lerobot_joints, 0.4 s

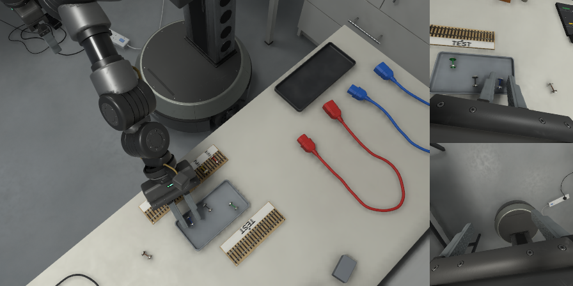R joints 135 -16 -120 77 -55 51 -172, 487 85 106, 0 0 -100, 0 -100 0, 110. L joints 117 -2 120 100 14 4 63, 507 673 33, 13 70 -71, 98 -18 0, 22. Torso joints 496. Camera 549 836 822, -24 -30 -92, -75 66 -3
{"right_j1.pos": 135.0, "right_j2.pos": -16.2, "right_j3.pos": -119.8, "right_j4.pos": 77.1, "right_j5.pos": -55.4, "right_j6.pos": 51.1, "right_j7.pos": -172.2, "right_grip.pos": 100, "left_j1.pos": 117.1, "left_j2.pos": -2.4, "left_j3.pos": 120.5, "left_j4.pos": 100.4, "left_j5.pos": 14.0, "left_j6.pos": 3.8, "left_j7.pos": 62.6, "left_grip.pos": 20, "t1.pos": 495.7}

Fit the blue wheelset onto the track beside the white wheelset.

{"right_j1.pos": 135.0, "right_j2.pos": -16.3, "right_j3.pos": -119.8, "right_j4.pos": 77.0, "right_j5.pos": -55.3, "right_j6.pos": 51.2, "right_j7.pos": -172.2, "right_grip.pos": 100, "left_j1.pos": 116.2, "left_j2.pos": -2.2, "left_j3.pos": 120.9, "left_j4.pos": 99.9, "left_j5.pos": 13.6, "left_j6.pos": 3.9, "left_j7.pos": 63.8, "left_grip.pos": 8, "t1.pos": 495.7}
